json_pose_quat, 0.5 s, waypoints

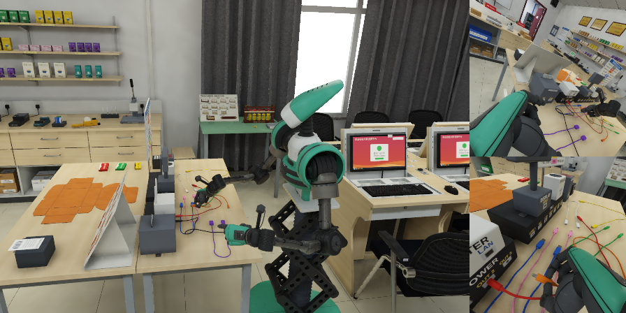R 523 -183 52, 44 14 -89, 14 -99 -9, 0, tips 16 35 106, 19 56 108, 7 45 63, -10 43 55, -22 42 51. L 397 288 217, -14 -90 -41, -99 15 1, 72, tips 15 12 123, 15 -106 124, 6 -44 74, -10 -40 67, -21 -39 60. Base. Camera 605 1412 934, -16 -92 -35, -99 16 3
{"right": {"position": [0.523, -0.183, 0.052], "rotation": [0.059, -0.969, -0.057, -0.232], "gripper": 0.000, "thumb": [0.016, 0.035, 0.106], "index": [0.019, 0.056, 0.108], "middle": [0.007, 0.045, 0.063], "ring": [-0.010, 0.043, 0.055], "little": [-0.022, 0.042, 0.051]}, "left": {"position": [0.397, 0.288, 0.217], "rotation": [0.415, 0.548, -0.634, 0.353], "gripper": 0.072, "thumb": [0.015, 0.012, 0.123], "index": [0.015, -0.106, 0.124], "middle": [0.006, -0.044, 0.074], "ring": [-0.010, -0.040, 0.067], "little": [-0.021, -0.039, 0.060]}, "base": [0.000, 0.000, 0.000]}

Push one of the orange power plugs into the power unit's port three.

{"right": {"position": [0.567, -0.189, 0.028], "rotation": [0.047, -0.971, 0.006, -0.233], "thumb": [0.018, 0.052, 0.096], "index": [0.023, 0.038, 0.094], "ring": [-0.011, 0.043, 0.056], "little": [-0.021, 0.042, 0.051]}, "left": {"rotation": [0.416, 0.548, -0.634, 0.353], "index": [0.016, -0.106, 0.124], "ring": [-0.010, -0.041, 0.067], "little": [-0.021, -0.039, 0.059]}}
